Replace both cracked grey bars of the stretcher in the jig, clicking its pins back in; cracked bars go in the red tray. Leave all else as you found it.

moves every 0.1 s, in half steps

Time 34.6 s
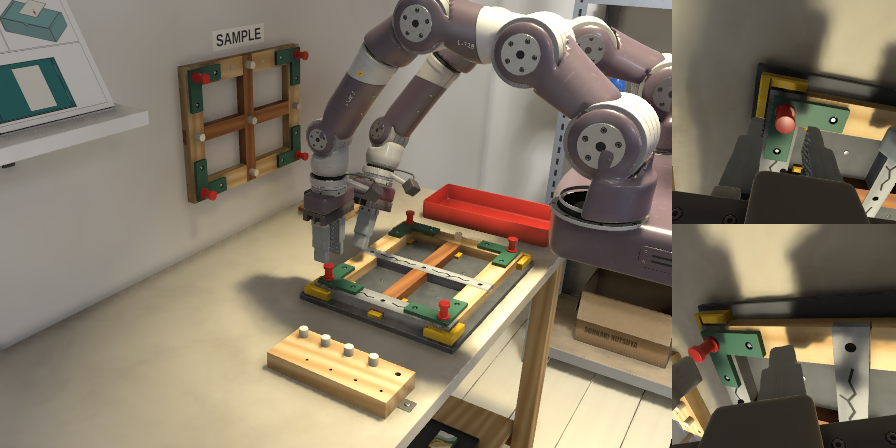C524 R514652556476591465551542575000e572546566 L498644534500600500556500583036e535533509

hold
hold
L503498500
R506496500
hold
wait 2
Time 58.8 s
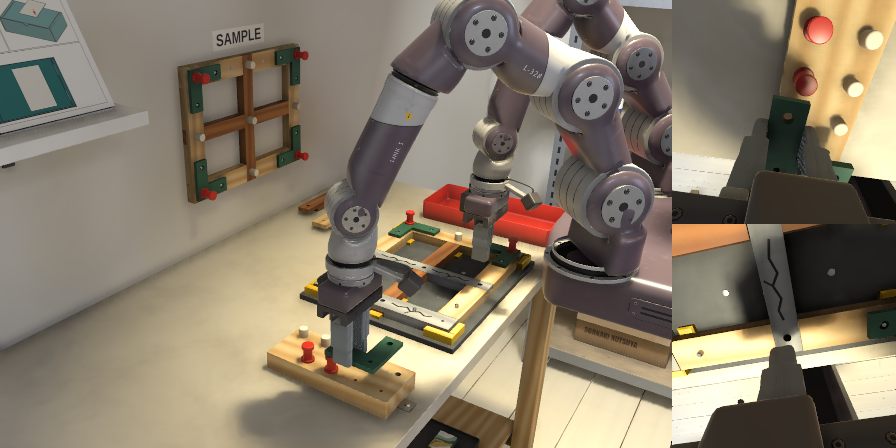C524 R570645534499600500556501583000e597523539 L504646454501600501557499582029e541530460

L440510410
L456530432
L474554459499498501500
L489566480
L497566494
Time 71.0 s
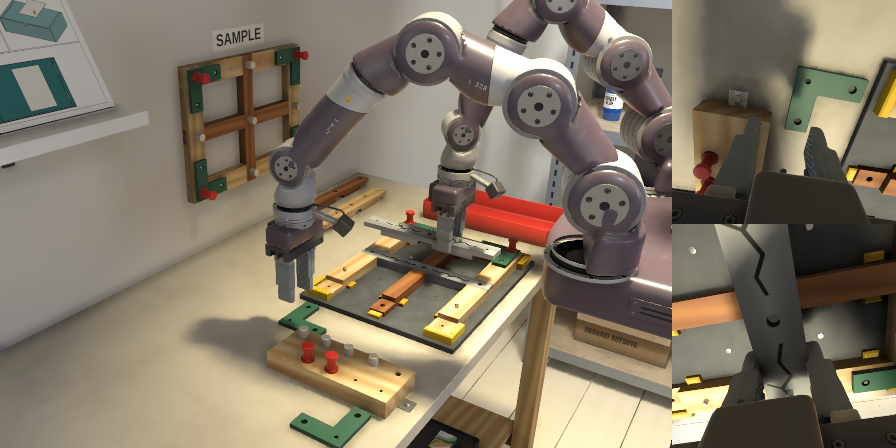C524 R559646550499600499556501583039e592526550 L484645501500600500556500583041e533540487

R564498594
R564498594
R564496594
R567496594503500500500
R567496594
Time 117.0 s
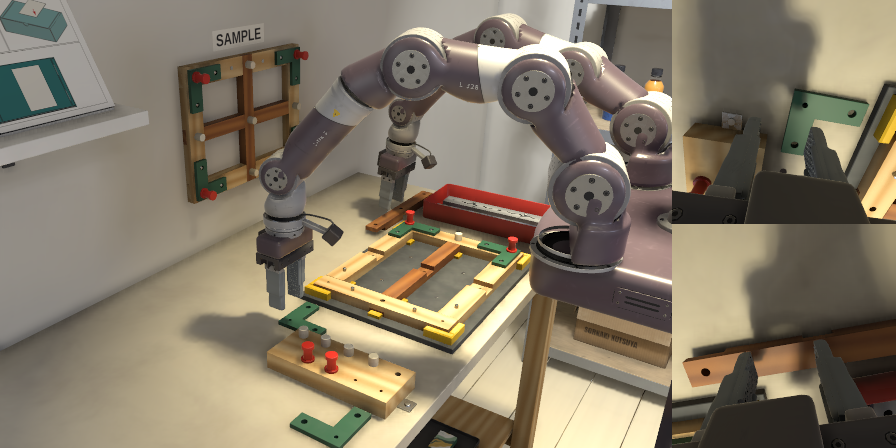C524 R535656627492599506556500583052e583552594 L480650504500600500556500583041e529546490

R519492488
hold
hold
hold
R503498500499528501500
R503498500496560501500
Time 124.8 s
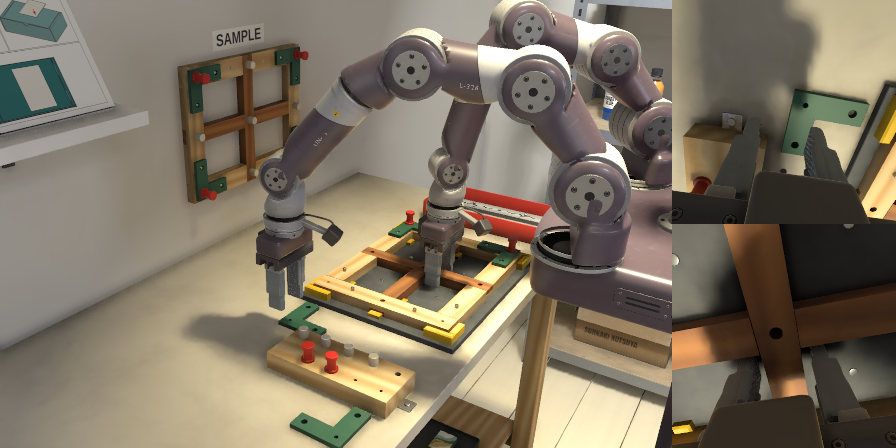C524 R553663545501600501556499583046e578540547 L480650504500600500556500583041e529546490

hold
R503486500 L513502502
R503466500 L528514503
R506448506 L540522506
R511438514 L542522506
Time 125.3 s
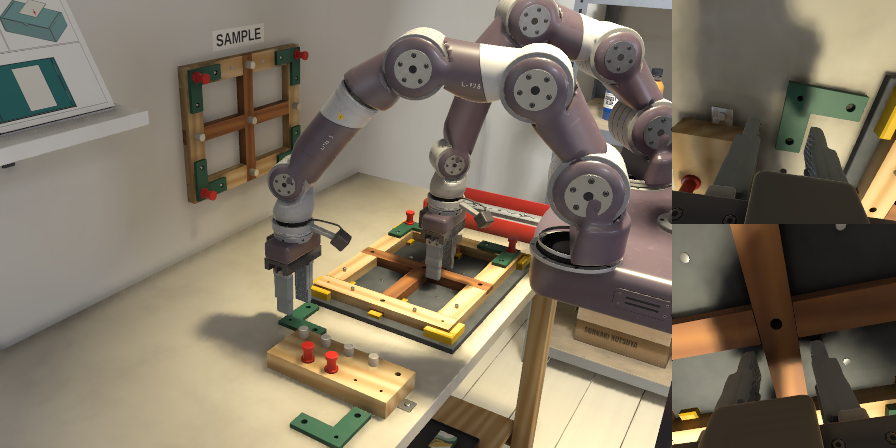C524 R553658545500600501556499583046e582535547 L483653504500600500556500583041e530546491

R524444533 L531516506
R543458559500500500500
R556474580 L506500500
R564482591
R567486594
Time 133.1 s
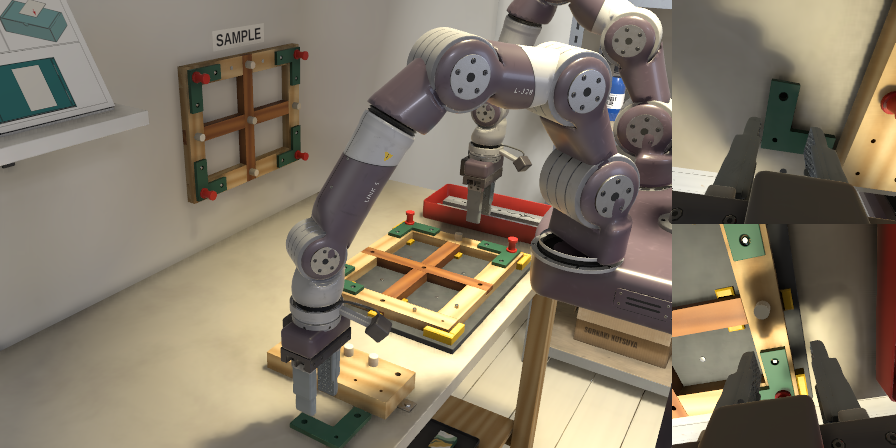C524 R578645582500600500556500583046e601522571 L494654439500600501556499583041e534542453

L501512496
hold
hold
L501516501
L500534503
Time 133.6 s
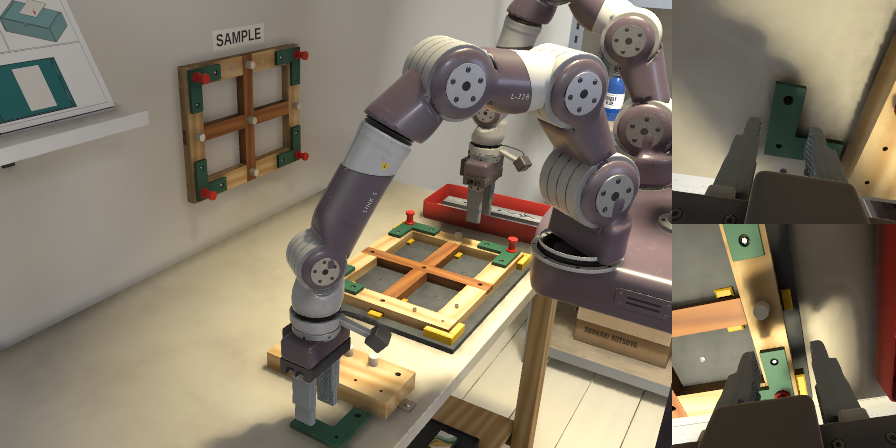C524 R578645582500600500556500583046e601522571 L494657439500600500556500583041e533544452

L500540503
L501536501
L503520500
L504506501
hold
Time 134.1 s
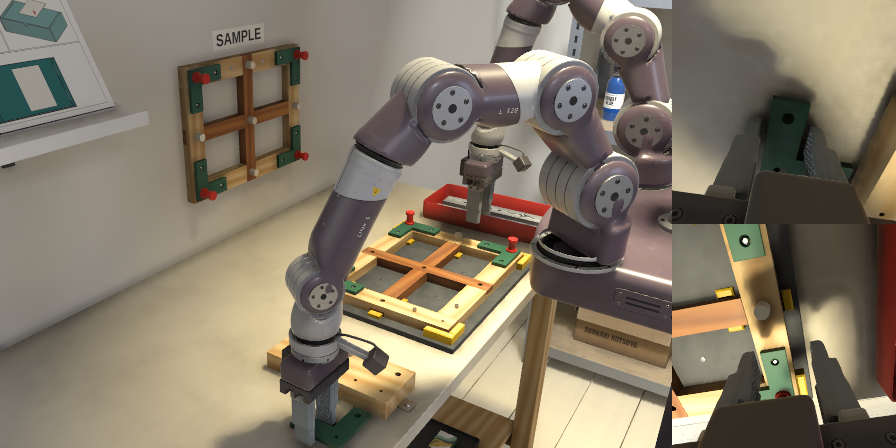C524 R578645582500600500556500583046e601522571 L494665439500600500556500583041e530549452

L501498501500500500460
hold
hold
hold
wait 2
L503476500
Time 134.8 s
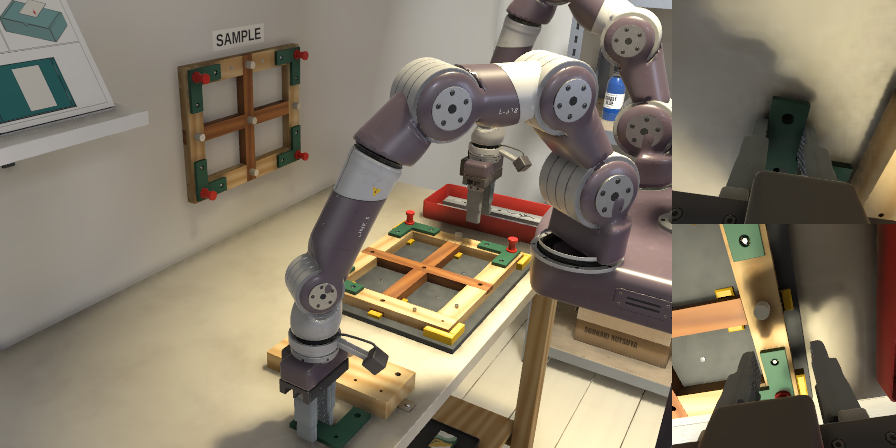C524 R578645582500600500556500583046e601522571 L494665439500600500556500583029e530550452

L503454500
L503442500
L504440501
L508438509
L517440523
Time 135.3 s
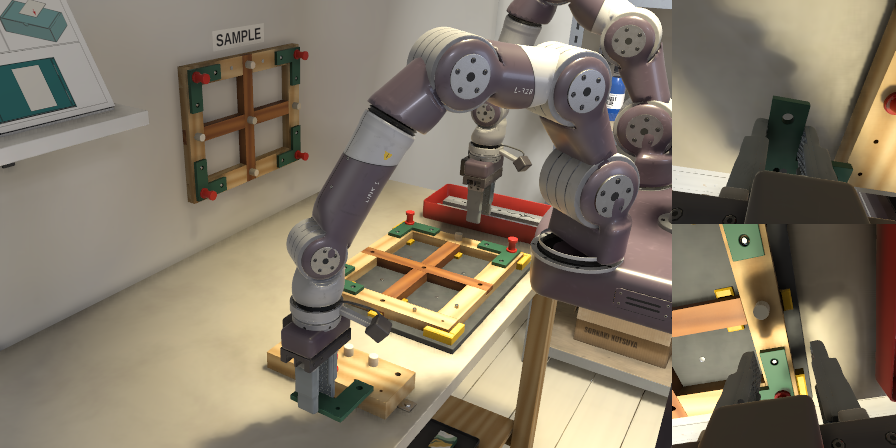C524 R578645582500600500556500583046e601522571 L495651440500600500556500583029e536539454

L533458549
L553480574
L564496589
L567504594
L568506596e532486550
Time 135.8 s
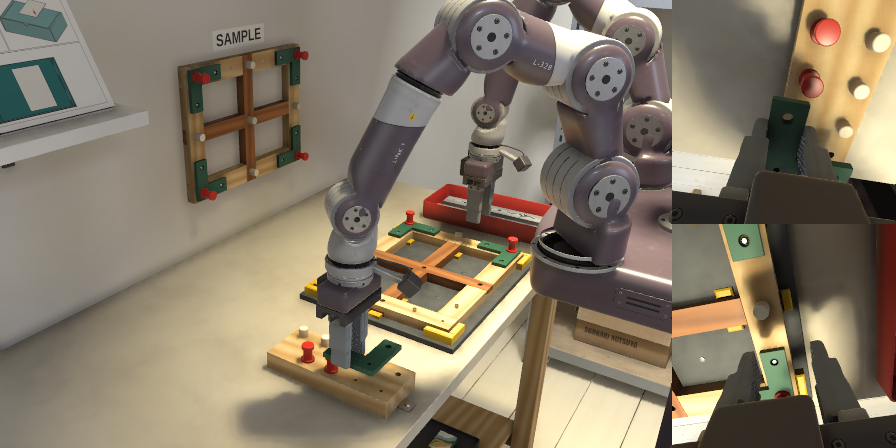C524 R578645582500600500556500583046e601522571 L507646458500600499556501583029e544530465

Re496498501 L567506594e535490550
L567508594
L567508594
L570508594
L568506596
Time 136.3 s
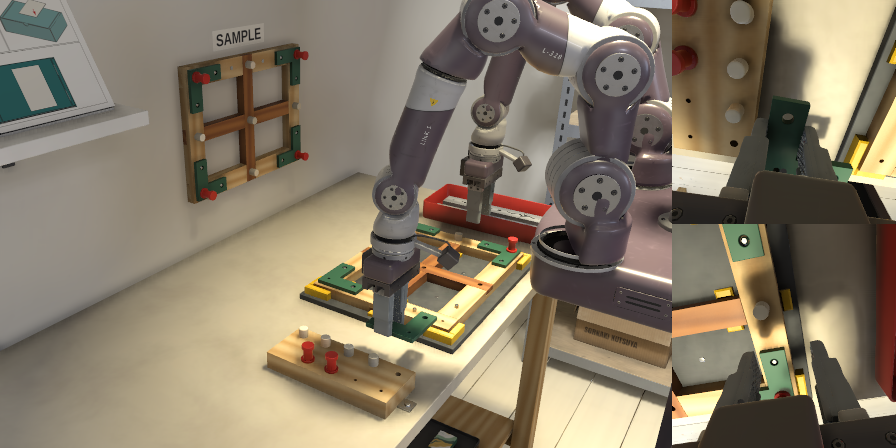C524 R578645582500600500556500583046e600522571 L524648483499600499556501583029e552528478

L568508596
L565508590
L557506579
L544506563
L526504536
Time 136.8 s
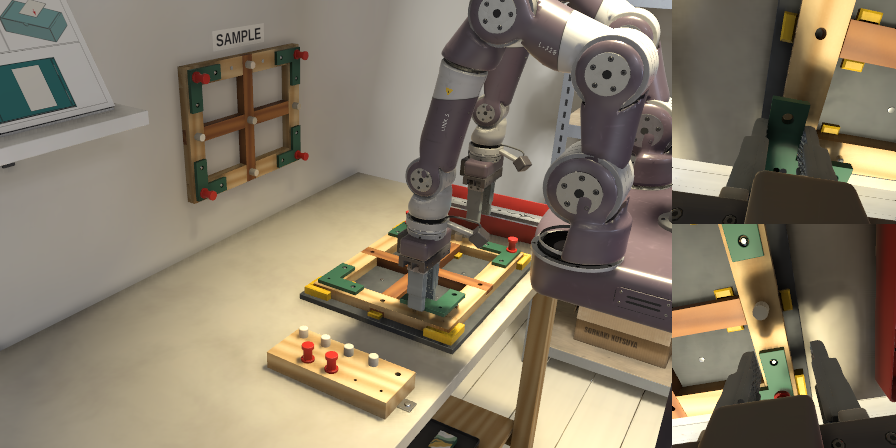C524 R578645582500600500556500583046e600522571 L539650504500600500556501583029e559528492

L511500514
hold
hold
L501512499
L503522497500498500500
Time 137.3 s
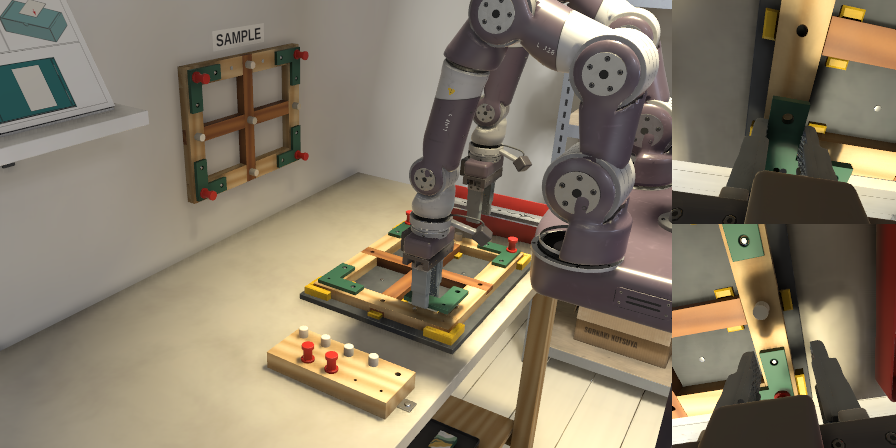C524 R578645582500600500556500583046e600522571 L540651506500600500556499583029e559529493

L503522497
L501516499
L501514499
L500512500
L501508501
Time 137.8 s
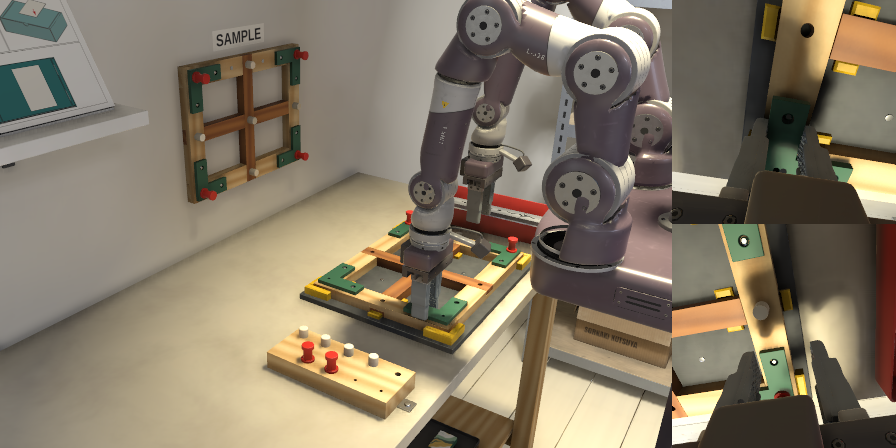C524 R578645582500600500556500583046e600522571 L540657506500600500556499583029e556532495

L503502500
hold
hold
L501500499500500500512
hold
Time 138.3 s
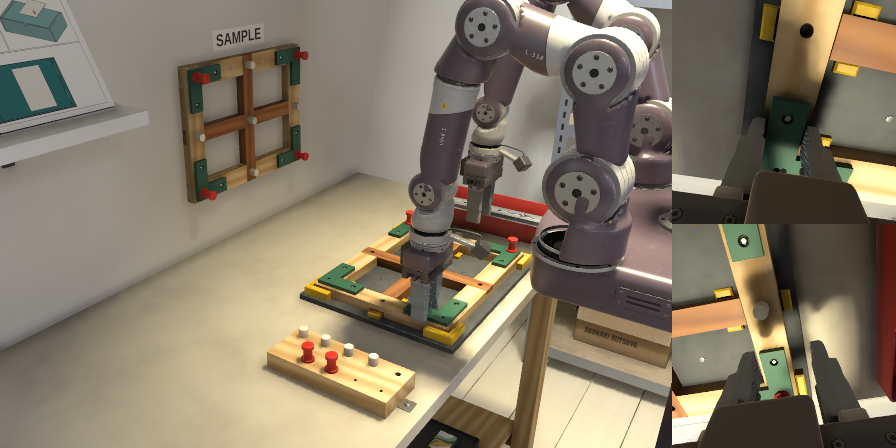C524 R578645582500600500556500583046e600522571 L540657506500600500556499583041e555533495

hold
hold
L501486499
L500466497
L489454486500500500495
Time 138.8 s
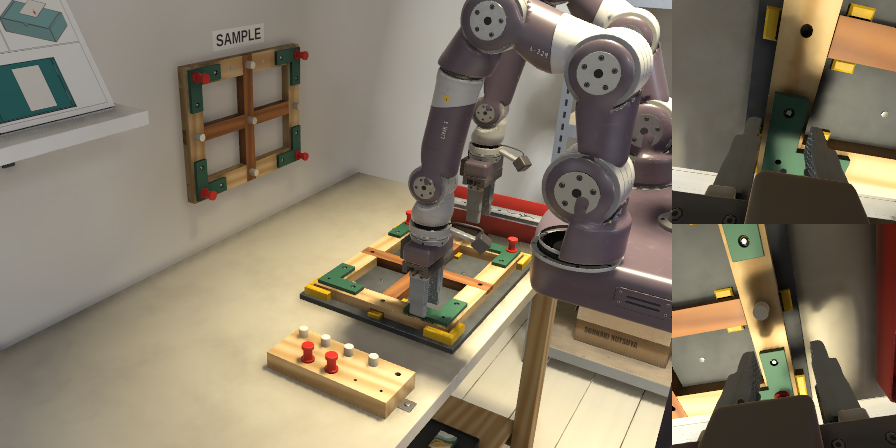C524 R578645582500600500556500583046e600522571 L539653506500600501556499583041e557530494

L472452469
L452464454
L439482440
L429496430
L425498425499500501500
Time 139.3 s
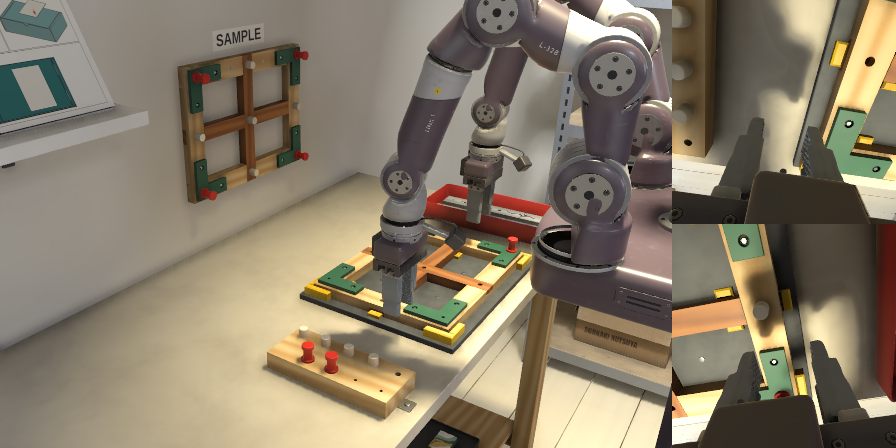C524 R578645582500600499556500583046e600522571 L525647491501600501556499583036e554526484

L427498426
L427498426
L426498424
L427498426
L434500433
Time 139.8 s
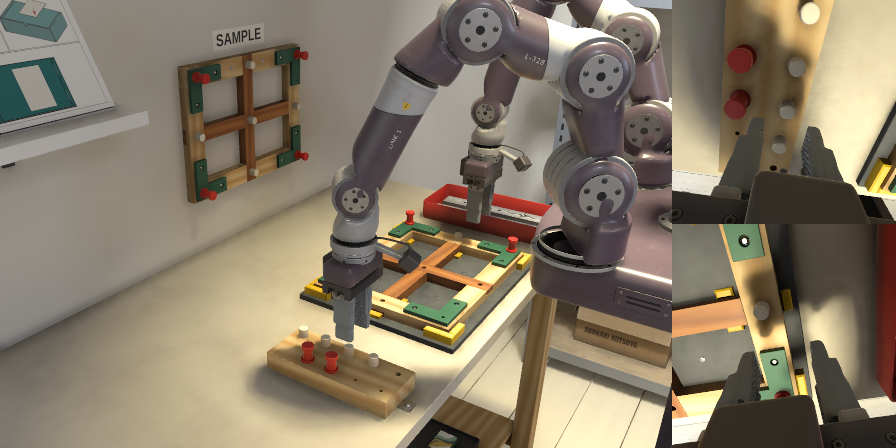C524 R578645582500600500556500583046e600522571 L506646472501600501556499583036e544530473

L446500444
L465498461
L485498481
hold
hold
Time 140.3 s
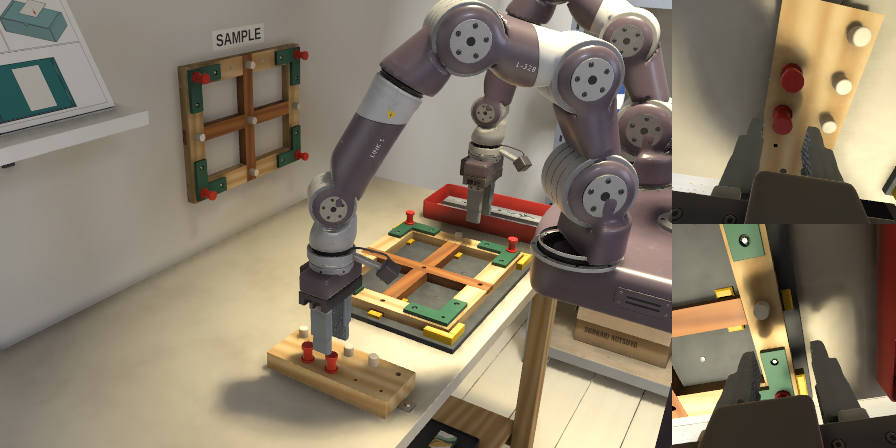C524 R578645582500600500556500583046e600522571 L499646466500600500556500583036e540533469

hold
L503520500499502501500
L503540497
L503550497
L503544500
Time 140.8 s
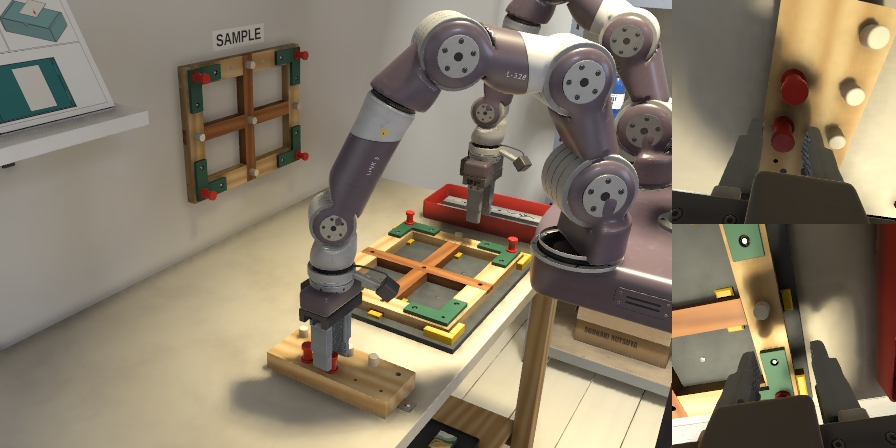C524 R578645582500600500556500583046e600522571 L499655465500600500557500582036e536538468

L503526500
hold
hold
L503498500500500500464
hold
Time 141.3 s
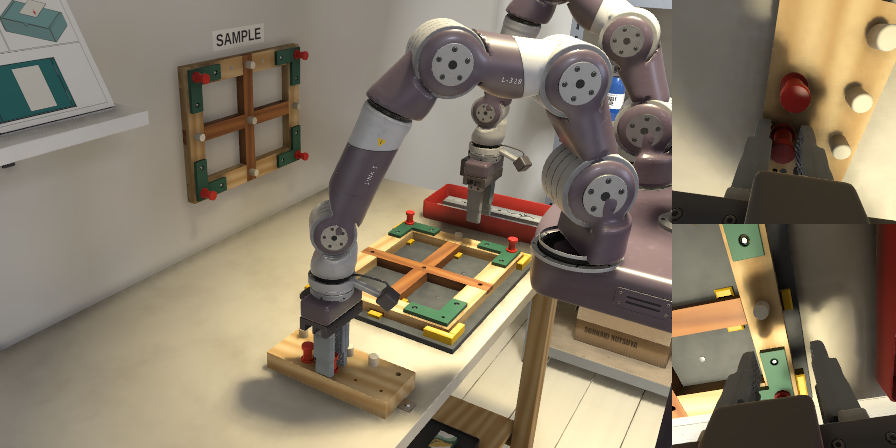C524 R578645582500600500556500583046e600522571 L499657465500600500557500582024e535540468

hold
hold
hold
hold
L503480500
L503458500
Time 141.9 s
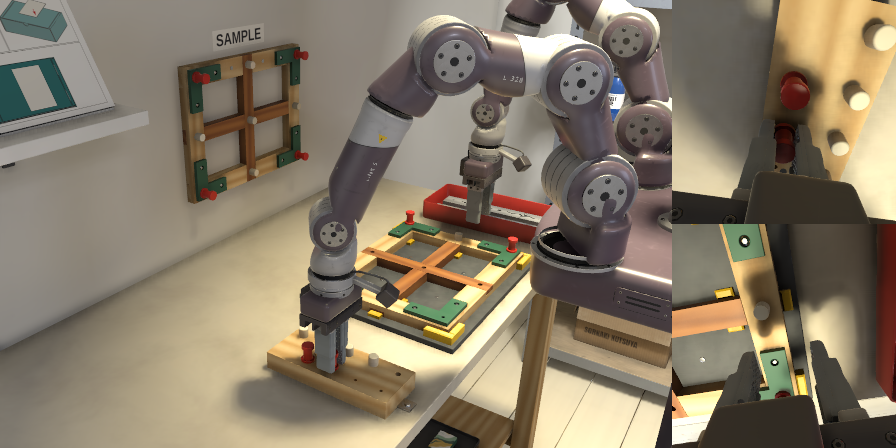C524 R577645582500600500556500583046e600522571 L499654466500600500557500582018e535539468

L503442500
L507440504500498500500
L521444516500490500500
L538450527500480500500
L556470540500472500500
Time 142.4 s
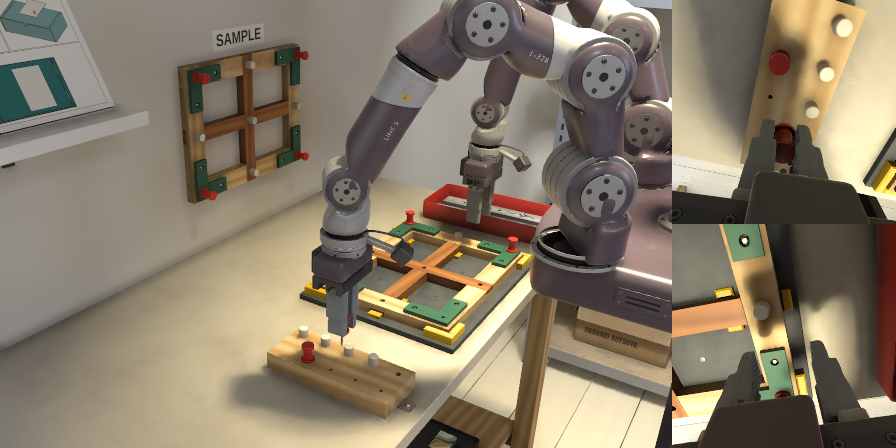C524 R578645582500600500556500583046e600522571 L504641469499600499548501588018e545528470

L569492550501466499500
L574504553501462499500
L576506555501460499500e541488527
L576506555501462499500
L576504555501462499500
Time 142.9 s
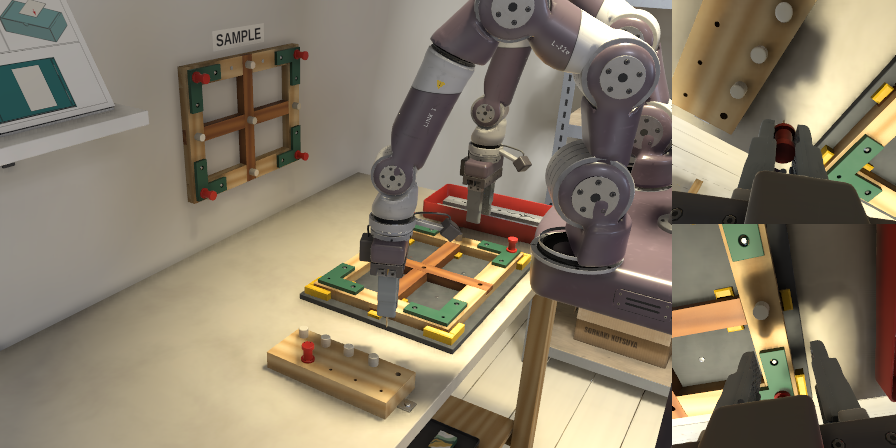C524 R578645582500600500556500583046e600522571 L521642482499600499519501598018e556524477

Re501500499 L577504553501460499500e521484530
L577506553501460499500e514484531
Re499498501 L576506555501462499500e517488534
L574506553503462500500
L564506546503468500500
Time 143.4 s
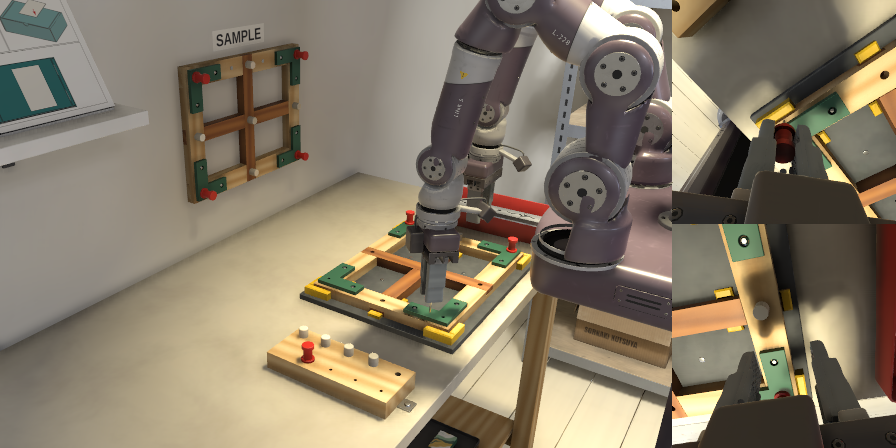C524 R578645582500600500556500583046e600522571 L542643498499600499481500598018e562521486

L550504535501474499500
L529502519501484499500
hold
hold
hold
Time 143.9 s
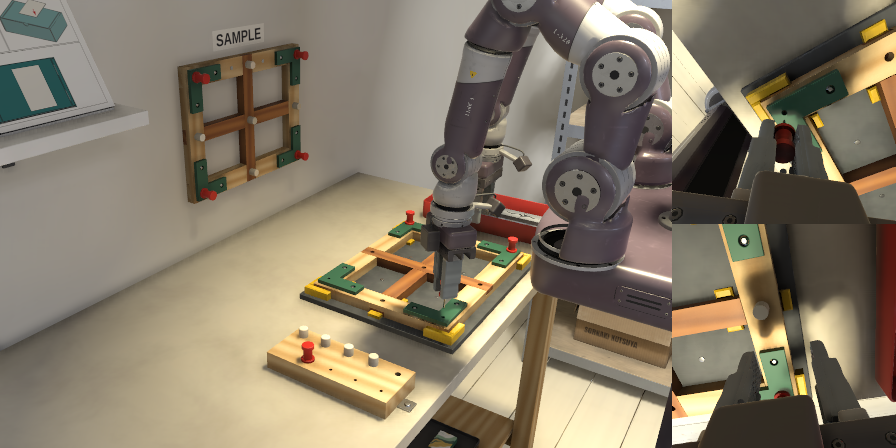C524 R578645582500600500556500583046e600522571 L547644501500600500472500596018e565520489

L501498501
Re509504494 L501500501e509506494
L503508500e501512499
L504516499e489514508
L501522499e477516517
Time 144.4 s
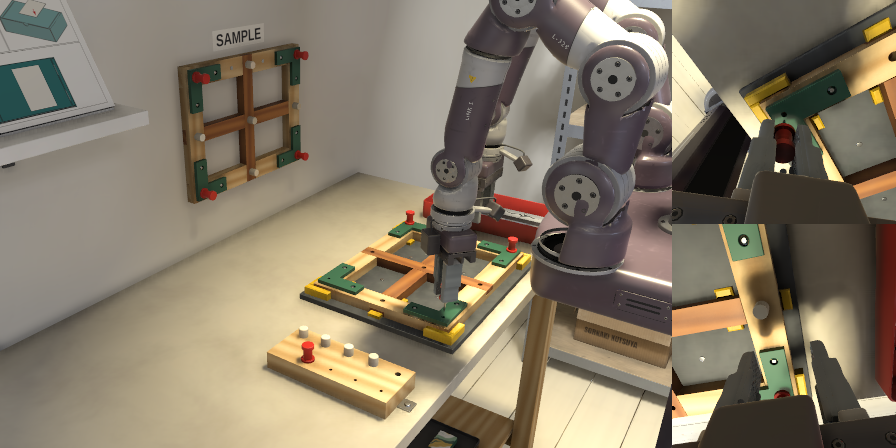C524 R578644582500600500556500583046e602522571 L547646501500600500472500596018e565522489

L500526500e474518517
L500526500
L501524499
L503514500
L503506500
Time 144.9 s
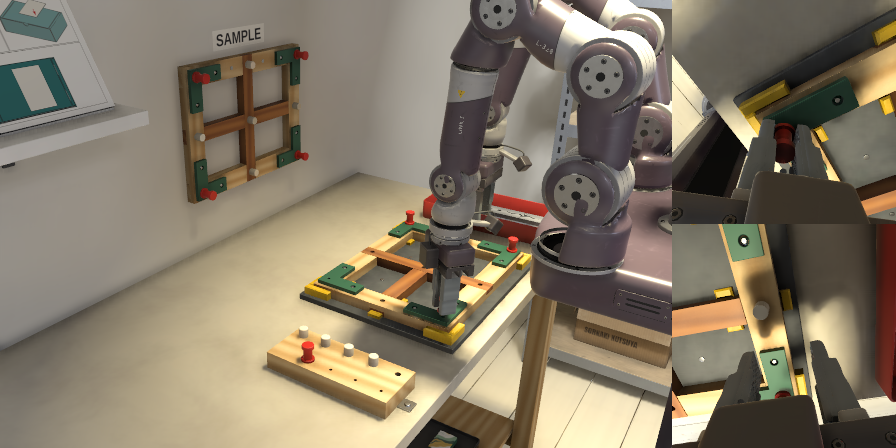C524 R578645582500600500556500583046e601522571 L547652501500600500472500596018e560527493

hold
hold
L503510500
L503518500
L503524500
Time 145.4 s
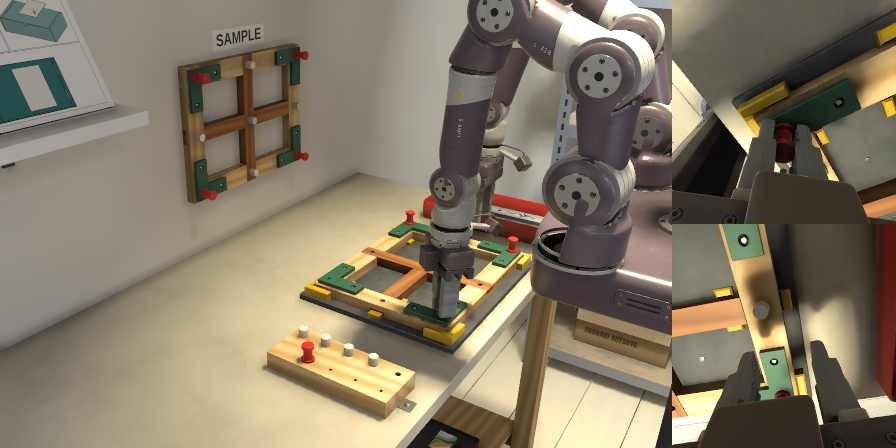C524 R578645582500600500556500583046e601522571 L547654501500600500472500596018e559528493

L503526500e487524510
L503520500e491516506
Le491514506
hold
hold
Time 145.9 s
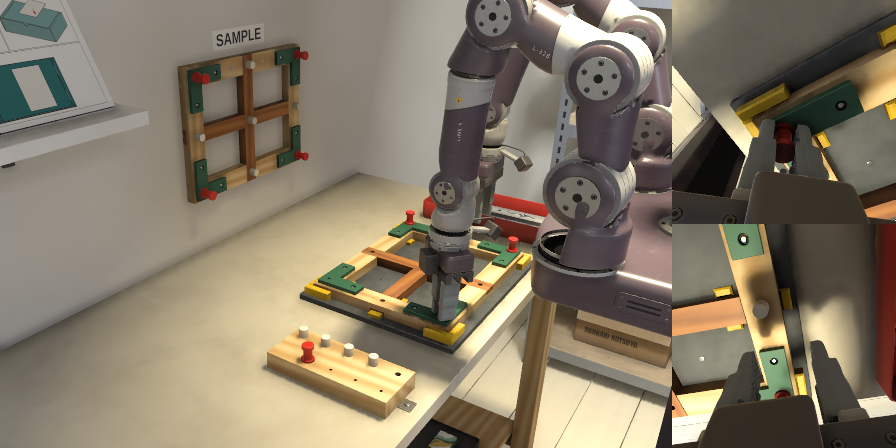C524 R578645582500600500556500583046e602523570 L547655501500600500472500596018e558529494

L503504500
L503492500
L503490500
hold
hold
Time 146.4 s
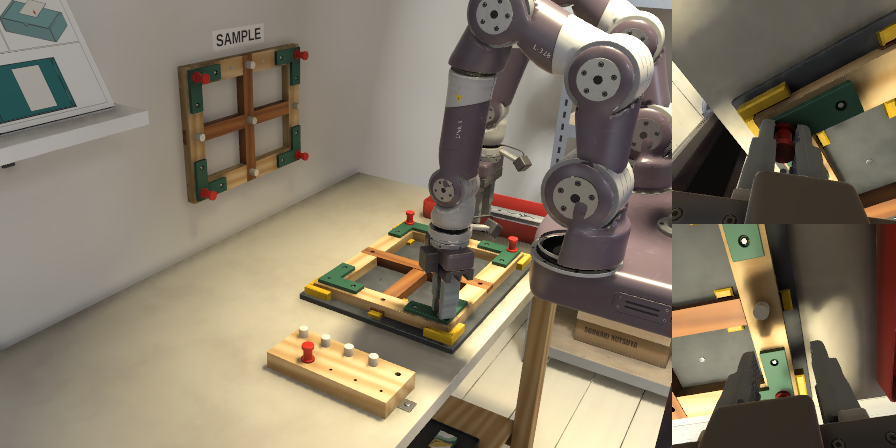C524 R578645582500600500556500583046e602523570 L547654501500600500472500596018e559528493

hold
L501502501
L501508501500500500518
hold
hold
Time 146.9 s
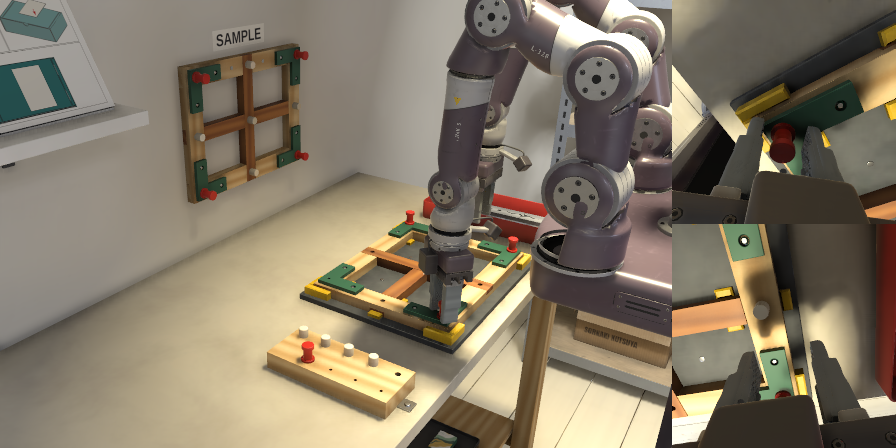C524 R578645582500600500556500583046e602523570 L547655501500600500472500596036e558529494

L501500499
L501496499
L501478499
L501460499
L500446497500502500500
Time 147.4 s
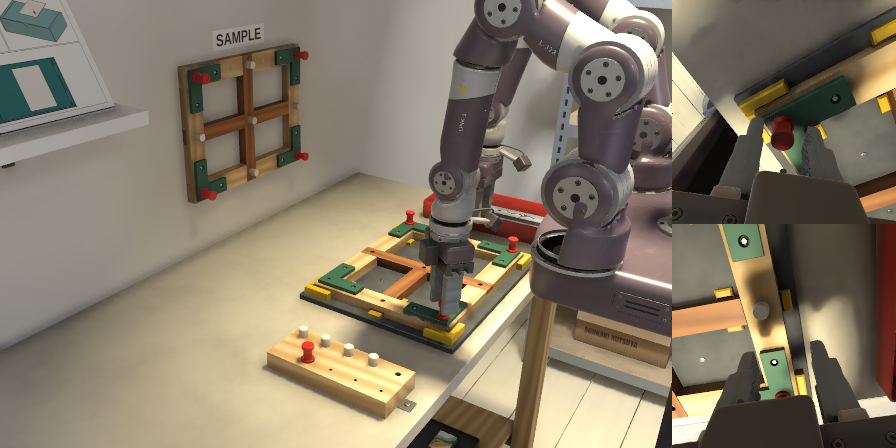C524 R578645582500600499556500583046e602523570 L547649501500600500473500596036e561526492

L493444493500504500500e527460473
Re494496503 L469452483500514500500e507468473
L445466472500524500500
L428488464500532500500
L420502458500536500500
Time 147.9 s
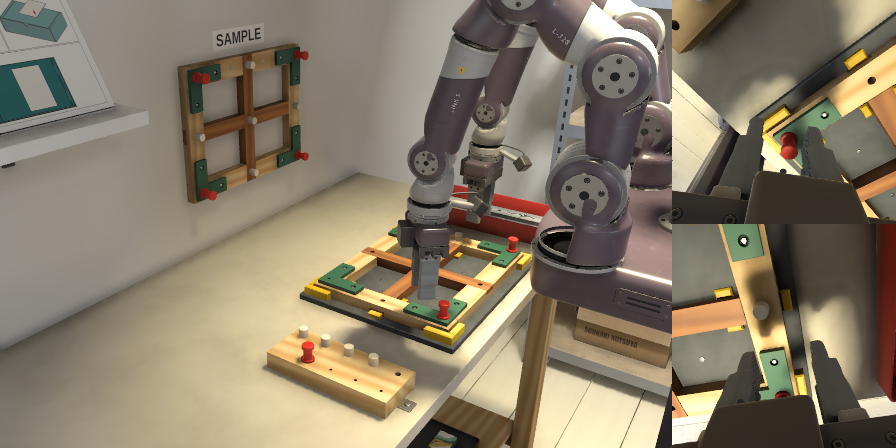C524 R578645582500600499556500583046e601522571 L535641495500600501491499600036e562519485

L417510455500536500500
L416510454499536501500
L416510454499538501500
L414510455499538501500
L416512456499538501500
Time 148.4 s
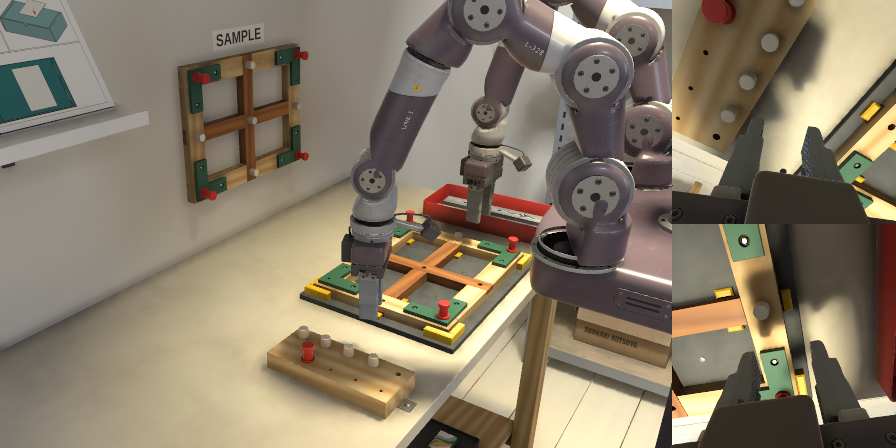C524 R578645582500600500556500583046e601522571 L513643484501600501524499597036e548525479

L416512456499538501500
L414510455500538503500
L417510455500536503500
L431508461499532501500
L447506471497524503500
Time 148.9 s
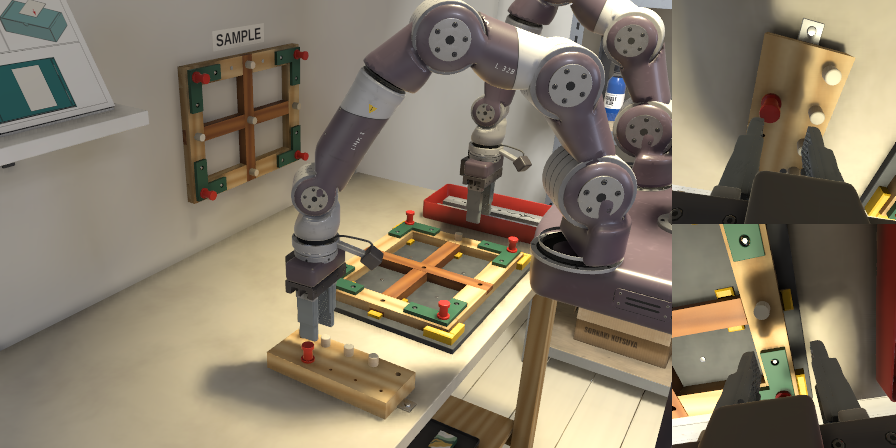C524 R578645582500600500556500583046e601522571 L492646473501600501553499585036e535533473

L471504484497514503500
hold
hold
L503498500
L501502499
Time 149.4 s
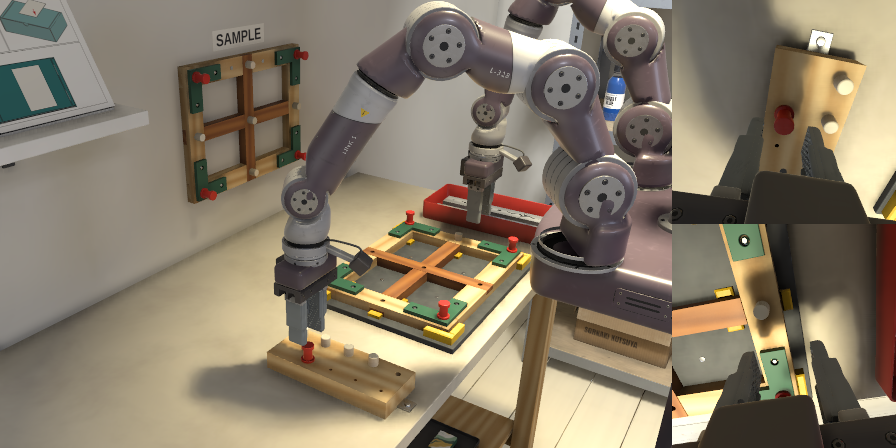C524 R578645582500600500556500583046e601522571 L490647472500600500556500583036e533535472

L503520500501500501500
L504538501
L503546500
L503542500
L503526500
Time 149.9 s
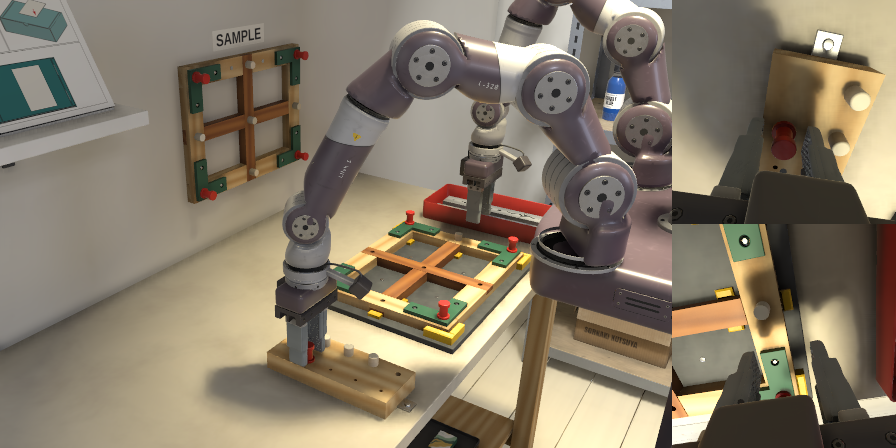C524 R578645582500600500556500583046e601522571 L490657472500600500556500583036e529541472

hold
hold
L503496500500500500464
L503498500
hold
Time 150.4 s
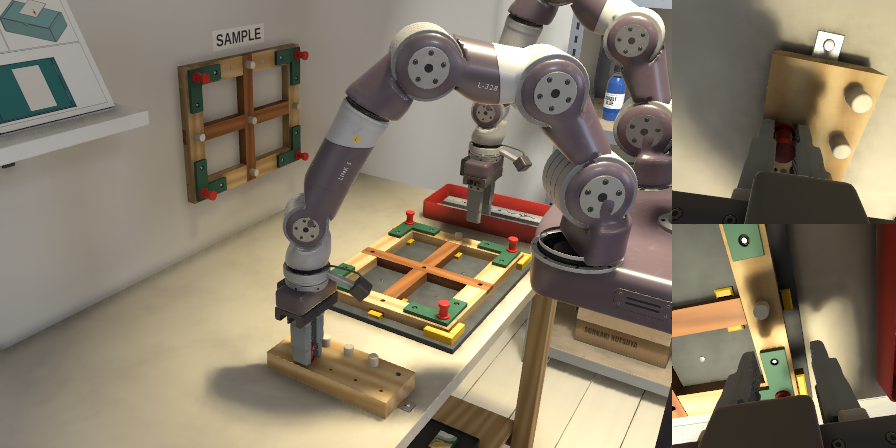C524 R578645582500600500556500583046e601522571 L490657472500600500556500583018e529542472

hold
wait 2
L503482500
L503462500
L501448501
L503444503
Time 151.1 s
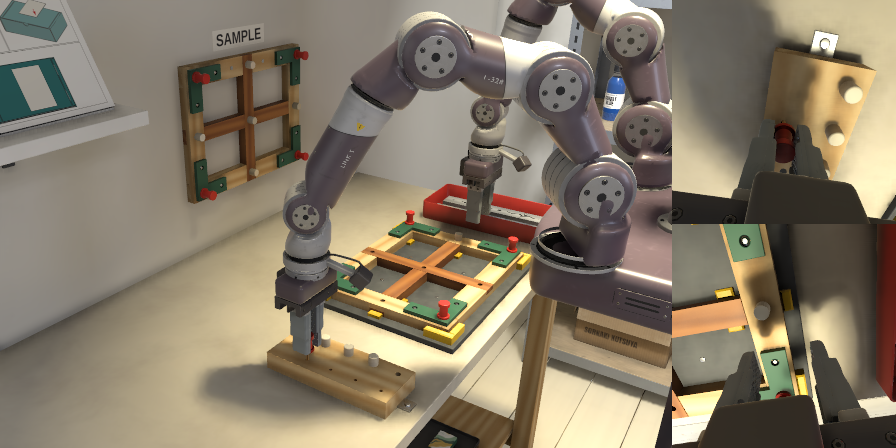C524 R578645582500600500556500583046e601522571 L490651472500600500556500583018e532537472

L504444516
L505446534
L509466561
L512486584
L513498596
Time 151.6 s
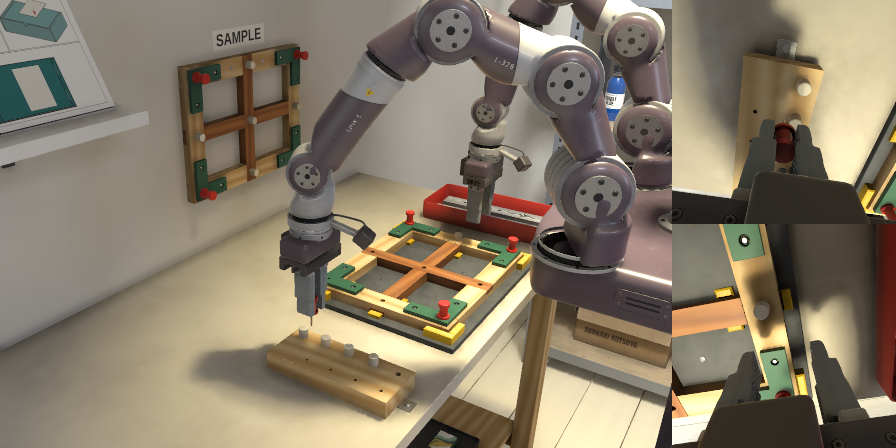C524 R578645582500600500556500583046e601522571 L491641484500600500556500583018e537531478

L513502602
L513506602
L514506603
L516506602
L513506602
